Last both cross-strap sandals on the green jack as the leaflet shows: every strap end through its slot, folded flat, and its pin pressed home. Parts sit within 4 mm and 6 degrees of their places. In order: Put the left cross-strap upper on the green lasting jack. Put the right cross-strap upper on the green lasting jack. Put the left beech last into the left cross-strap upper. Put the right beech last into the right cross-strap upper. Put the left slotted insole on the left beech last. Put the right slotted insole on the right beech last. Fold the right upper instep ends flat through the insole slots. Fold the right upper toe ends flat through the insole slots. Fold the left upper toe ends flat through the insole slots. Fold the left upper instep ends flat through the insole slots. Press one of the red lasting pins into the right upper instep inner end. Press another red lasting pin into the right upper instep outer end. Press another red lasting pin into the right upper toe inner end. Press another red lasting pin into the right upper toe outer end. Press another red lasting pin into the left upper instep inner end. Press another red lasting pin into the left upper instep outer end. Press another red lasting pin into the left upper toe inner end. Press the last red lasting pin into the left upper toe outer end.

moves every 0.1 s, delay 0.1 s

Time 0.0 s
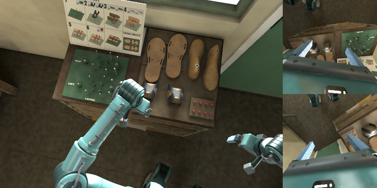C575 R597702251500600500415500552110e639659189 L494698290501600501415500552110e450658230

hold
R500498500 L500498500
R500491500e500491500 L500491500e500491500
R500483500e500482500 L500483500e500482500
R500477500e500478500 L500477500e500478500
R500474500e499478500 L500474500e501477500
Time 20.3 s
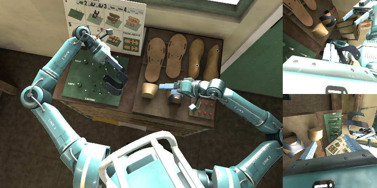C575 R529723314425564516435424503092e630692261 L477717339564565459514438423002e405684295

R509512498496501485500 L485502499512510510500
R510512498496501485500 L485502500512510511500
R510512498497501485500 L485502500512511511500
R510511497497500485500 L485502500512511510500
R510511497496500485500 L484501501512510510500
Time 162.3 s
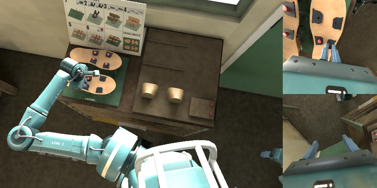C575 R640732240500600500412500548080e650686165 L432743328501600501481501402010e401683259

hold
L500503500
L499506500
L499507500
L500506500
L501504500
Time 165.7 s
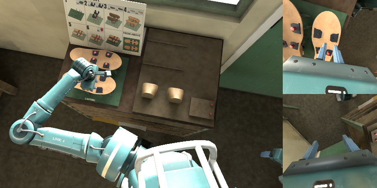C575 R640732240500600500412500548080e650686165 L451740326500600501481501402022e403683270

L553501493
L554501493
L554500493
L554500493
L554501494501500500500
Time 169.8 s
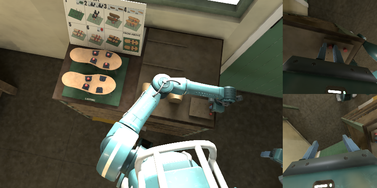C575 R640732240500600500412500548080e650687166 L595770308501600501482501402017e521702311

hold
hold
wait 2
L500488501
L497476502
L487468504
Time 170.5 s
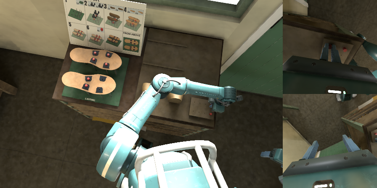C575 R640732240500600500412500548080e650687166 L595766308501600501481502402010e520699313

L476465504
L469463506
L464464507
L459468509
L454474509
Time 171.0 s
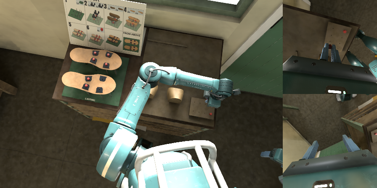C575 R640732240500600500412500548080e650687165 L580747311502600502482502402010e503689323

L450481510
L449488510
L448495510
L447499510
L447500510
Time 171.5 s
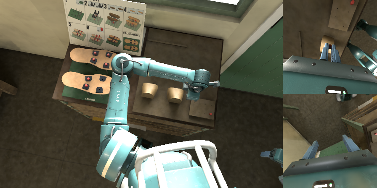C575 R640732240500600500412500548080e650687165 L553740317502600502482502402010e475686327

L447500511
L448500510499500501500
L448500510
L448500510e449497481
L447500511e449494477
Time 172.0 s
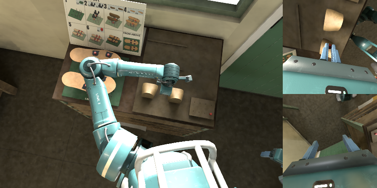C575 R640732240500600500412500548080e650687165 L524739323501600501482502402010e446686320

L447500511
L448500510
L448500510
L448500511
L448500511
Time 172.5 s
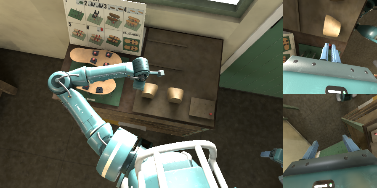C575 R640732240500600500412500548080e650687165 L495739328501600502481502402010e421685302

L448500511499500500500
L448499511
L448499511
L448500510
L451501510
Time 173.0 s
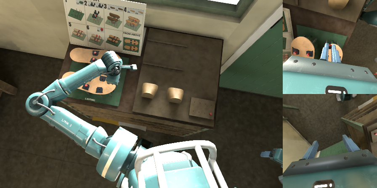C575 R640732240500600500412500548080e650687165 L469739334501600501481501402010e410684287

L464506508
L478512505
L490509502
L498503501
hold
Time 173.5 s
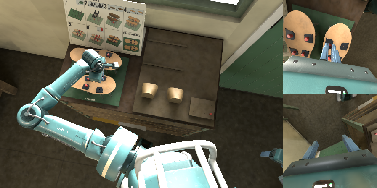C575 R640732240500600500412500548080e650687165 L452743337501600501481501402010e405683278

hold
hold
L500503500
L499506500
L499506500
L500505500
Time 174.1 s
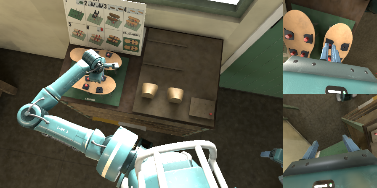C575 R640732240500600500412500548080e650687165 L452745337501600501481501402010e405683278

L500504500
L500503500
L500502500
L500502500
L500502500
hold
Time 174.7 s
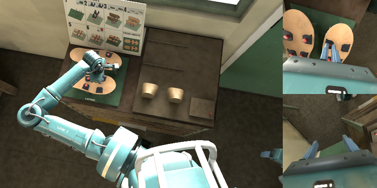C575 R640732240500600500412500548080e650687165 L452746337501600501481502402010e405683278

hold
L500506500
L500511500
L500512500
L500513500
L500512500
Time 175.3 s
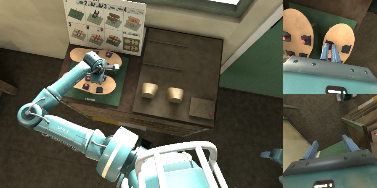C575 R640732239500600500412500548080e650687165 L452749337501600502481502402010e406683278

hold
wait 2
L500504500
L500500500499500500510
L500499500500500500508
hold
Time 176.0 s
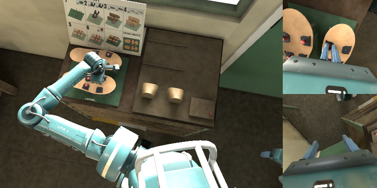C575 R640732240500600500412500548080e650687165 L452749337501600501481501402010e406683278

hold
hold
hold
L500498500500500500504
L501488499
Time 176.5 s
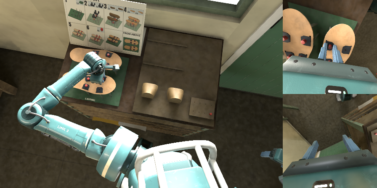C575 R640732240500600500412500548080e650687165 L452749338501600502482502402019e406683278

L505479498
L520480494
L538487489
L547494486
L549499485499500500503
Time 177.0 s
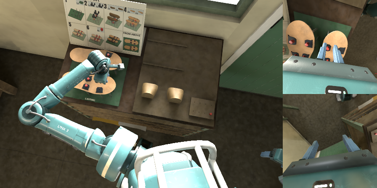C575 R640732240500600500412500548080e650687166 L464740334501600502481502402022e408684284

L551501485
L551501485500500500500e523502536
Re500497499 L551501485e527500536
L550501485e531500537
L550501485
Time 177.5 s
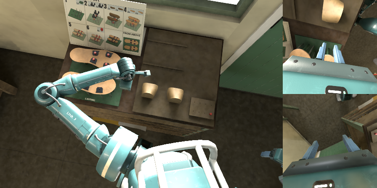C575 R640732240500600500412500548080e650686165 L492741326500600501482501402025e422685303

L550500486
L550500486
L551501485
L551501485e550501526
L551501485501500499500e552498522
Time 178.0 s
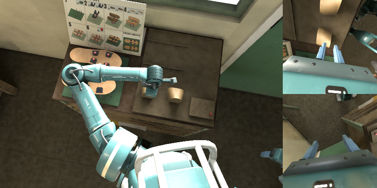C575 R640732240500600500412500548080e650686165 L520741317500600500482501402025e447686321

Re500499500 L550500485
L551500485
L551501485
L550502485500500500500
L551501485
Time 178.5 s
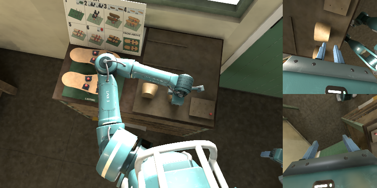C575 R640732240500600500412500548080e650686165 L548741309501600501482501402025e477686327

L551503485
L550509486
L548516487
L543523488
L539528489
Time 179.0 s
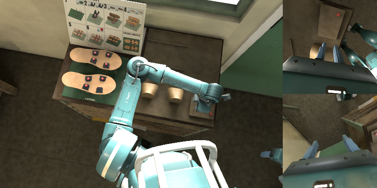C575 R640732240500600500412500548080e650686165 L575746301500600501482501402025e505690322

L535532490
L531533491
L526530493
L520524495
L510514498
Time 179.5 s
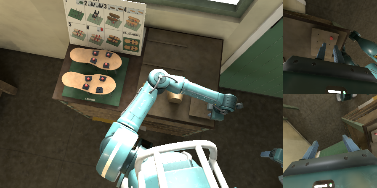C575 R640732240500600500412500548080e650686165 L592762296500600501482501402025e520698313

hold
hold
L500500501
hold
hold
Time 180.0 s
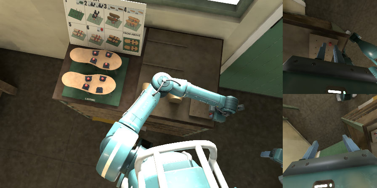C575 R640732240500600500412500548080e650686165 L594765296501600501482501402025e521699312

hold
L500507499500500500496
L500513499
L501512500
L500508500
hold
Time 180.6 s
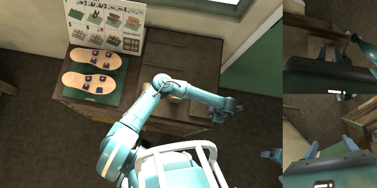C575 R640732240500600500412500548080e650686165 L594769295501600501482501402021e521702311

L500501500
hold
L500500500500500500479
hold
hold
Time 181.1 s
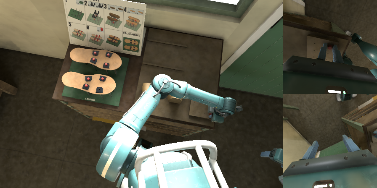C575 R640732240500600500412500548080e650686165 L594770295501600501482501402012e521702311

hold
hold
hold
L500488501
L497476501
L487468503
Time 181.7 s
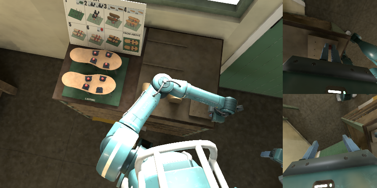C575 R640732240500600500412500548080e650686165 L593764296501600501482501402010e520699312

L476465505
L468463507500500500500
L463463508
L458468509
L455474510
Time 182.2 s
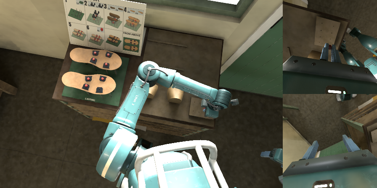C575 R640732240500600500412500548080e650686165 L576745299502600502482502402010e503689322

L451482512
L449490513
L447495513
L448498513
L448500514
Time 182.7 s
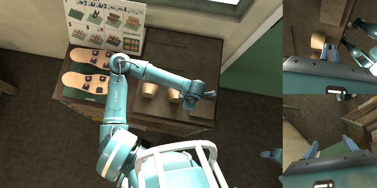C575 R640732240500600500412500548080e650686165 L548739306502600502482502402010e475686327

L448501514
L448501514
L447500514
L448500513499500501500
L448501513
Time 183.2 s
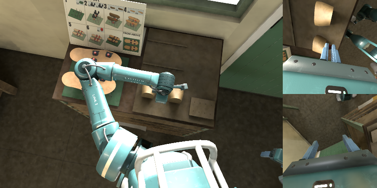C575 R640732240500600500412500548080e650686165 L519740314501600501482502402010e444686319

L448501513
L447500512
L448499510
L448500509
L448500508
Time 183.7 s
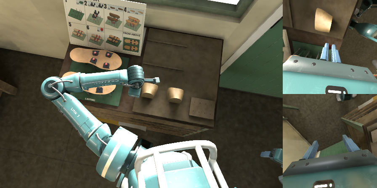C575 R640732240500600500412500548080e650686165 L490740320501600501482502402010e418685298

L447500507
L447499506500500500500e474497455
L447499505e478499455
L447499504e483500456
L450501503e487500461
